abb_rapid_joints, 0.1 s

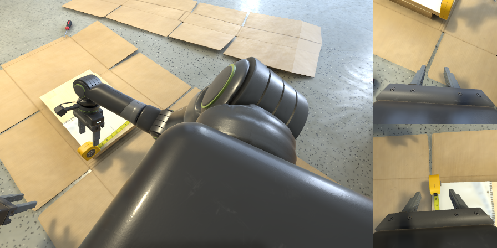R joints 29 14 72 39 -94 -74, 582 -213 157, 8 42 -90, 98 -19 0, 72. L joints 36 -4 62 24 -90 -73, 595 55 149, 4 -42 -91, -100 -9 0, 46. Torso joints 100. Camera 88 -63 799, 26 -49 -83, -88 -48 0
T_ROB_R: MoveAbsJ [28.9,14.4,71.8,39.1,-93.6,-73.7], vmax, fine, tool0;
T_ROB_R: g_MoveTo 72.0;
T_ROB_L: MoveAbsJ [35.6,-3.5,62.5,23.6,-89.7,-73.2], vmax, fine, tool0;
T_ROB_L: g_MoveTo 46.1;
Set_torso [100.2];

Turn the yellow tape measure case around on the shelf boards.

T_ROB_R: MoveAbsJ [29.1,13.4,69.7,38.1,-91.9,-74.6], vmax, fine, tool0;
T_ROB_L: MoveAbsJ [35.6,-3.5,62.4,23.6,-89.6,-73.2], vmax, fine, tool0;
